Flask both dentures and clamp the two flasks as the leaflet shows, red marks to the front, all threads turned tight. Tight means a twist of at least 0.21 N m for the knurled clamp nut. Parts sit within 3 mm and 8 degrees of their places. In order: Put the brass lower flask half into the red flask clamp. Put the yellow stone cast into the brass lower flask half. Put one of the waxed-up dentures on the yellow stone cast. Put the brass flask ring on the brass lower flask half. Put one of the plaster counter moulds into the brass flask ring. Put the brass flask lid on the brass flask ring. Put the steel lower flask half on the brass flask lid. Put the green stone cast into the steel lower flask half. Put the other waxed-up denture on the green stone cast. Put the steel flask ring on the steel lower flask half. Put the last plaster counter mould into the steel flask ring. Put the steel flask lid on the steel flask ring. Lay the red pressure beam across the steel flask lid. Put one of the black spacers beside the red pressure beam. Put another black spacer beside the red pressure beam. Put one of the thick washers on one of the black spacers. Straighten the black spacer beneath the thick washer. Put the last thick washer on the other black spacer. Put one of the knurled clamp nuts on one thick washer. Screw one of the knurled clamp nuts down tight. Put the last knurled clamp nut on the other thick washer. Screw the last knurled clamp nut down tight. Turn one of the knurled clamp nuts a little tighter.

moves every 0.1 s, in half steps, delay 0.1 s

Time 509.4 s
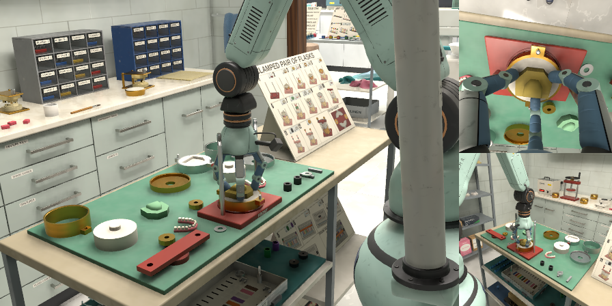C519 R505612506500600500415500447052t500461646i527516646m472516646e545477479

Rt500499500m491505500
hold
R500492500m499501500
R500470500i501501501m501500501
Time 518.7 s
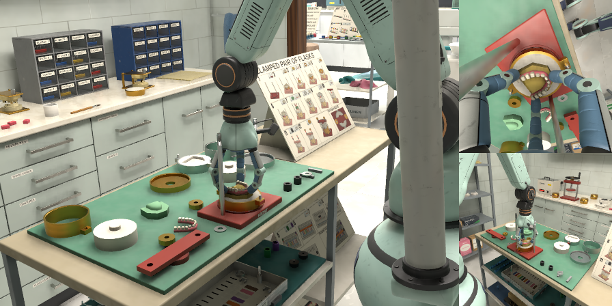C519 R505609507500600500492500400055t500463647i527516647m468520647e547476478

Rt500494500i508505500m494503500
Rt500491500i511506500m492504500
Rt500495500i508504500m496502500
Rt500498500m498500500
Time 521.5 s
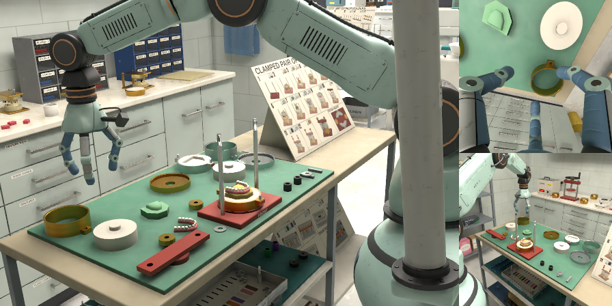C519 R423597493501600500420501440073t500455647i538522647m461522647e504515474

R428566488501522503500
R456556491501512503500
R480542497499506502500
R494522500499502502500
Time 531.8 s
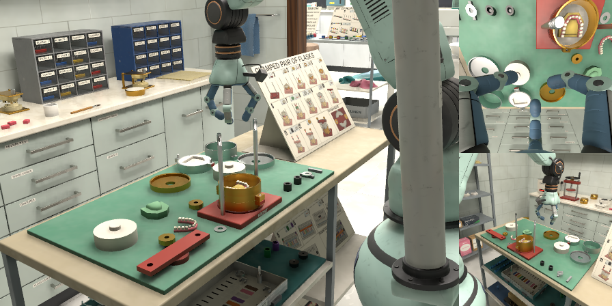C519 R500585540500600499409500458043t500467636i524514633m475514633e550478486

R489592574t500507497
R490588571t500499502i496498498m504498498
R491582562t500493503i500500499m501499500
R494570542t500499499i501500500
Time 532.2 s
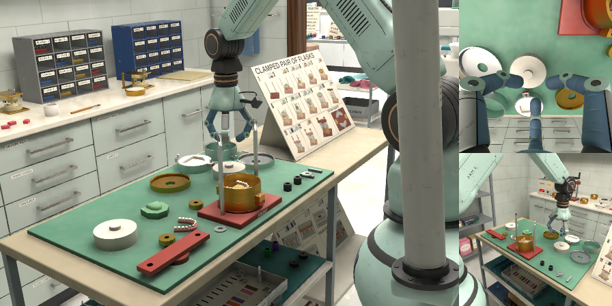C519 R498604555501600499409500458037t500470635i521512632m479513632e542490501

R497552520t500505498
R500528506t500508495i497498498m503499497
Rt500504499i500500501m500501500
R500502500m499500501
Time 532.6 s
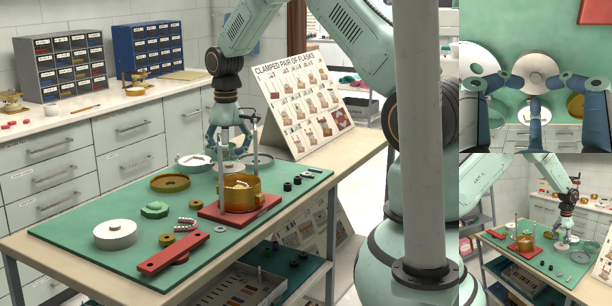C519 R498611558500600500409500458032t500475632i520511631m480512631e540494504

Ri502501501
Ri501501500
hold
R500508500
R500522500
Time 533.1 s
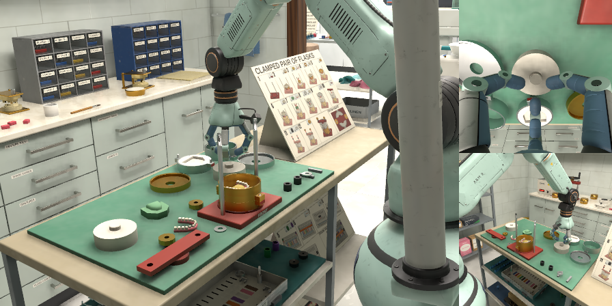C519 R498611558500600500409500458035t500475633i522513632m478512633e539494504

R500534500
R500534500
R500526500
hold
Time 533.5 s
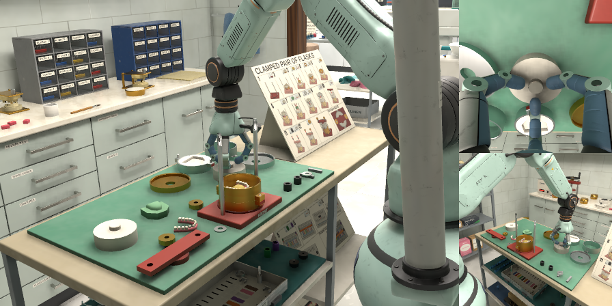C519 R498618558500600500409500458035t500475633i522513632m478512633e538498506

hold
Rt500505500i496498500m504498500
Rt500512500i490494500m511494500
hold
Rt500499499i499499499m502499499
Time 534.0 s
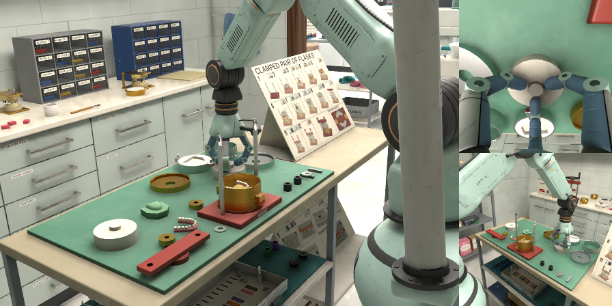C519 R498618558500600500409500458022t500482633i517510632m483509633e538498506

Rt500500497i496498496m503498496
Rt500504494i492495492m508496492
R500498500t500507495i490494492m510495492
R500478500t500508497i489494494m510495494
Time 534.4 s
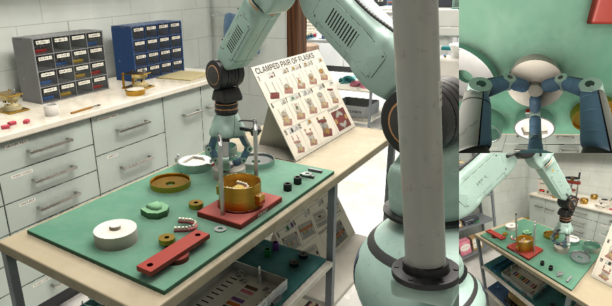C519 R498618558500600500409500458019t500482630i515509630m486508630e538498506

R501454498
R503428484
R506410466498500499500
R508402448t500507496i490493493
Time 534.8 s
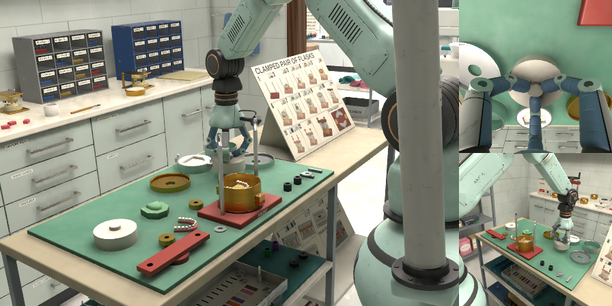C519 R498607556500600501409500458018t500483631i515509631m486508631e542490500

R509402438
R510402434
R509402433
R509402433
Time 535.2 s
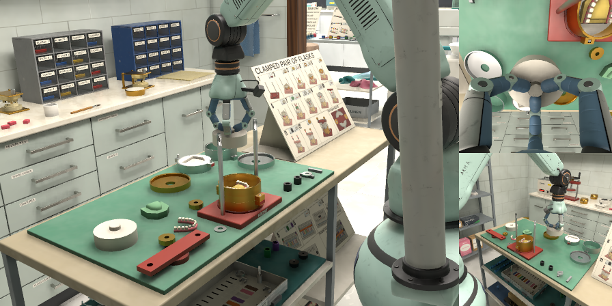C519 R500586543500600500409500458018t500483631i515509631m486508631e551477485

R510402429
R511406427
R512412424
R513436414
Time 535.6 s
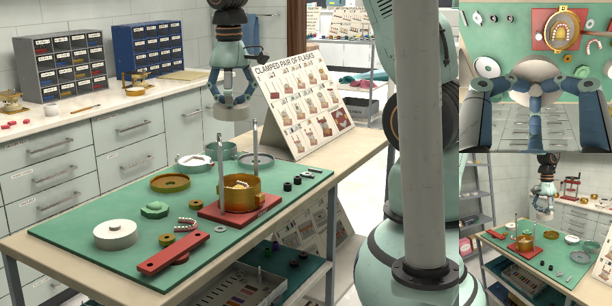C519 R502565527500600501409500458018t500483631i515509631m486508631e562469471

R515468403
R511526419
R506580447497500501500
R500610475
